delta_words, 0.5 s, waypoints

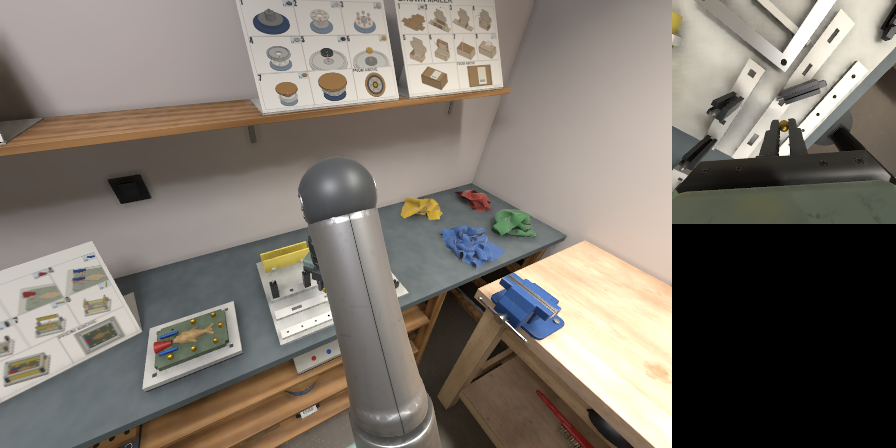R -36 655 542, 0 100 0, 92 0 -40, 12. Base. Camera 1604, 0 60 80, 100 0 0

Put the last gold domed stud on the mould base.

R left 198 up 6 near 52 ccw 21 close 12 B500500500
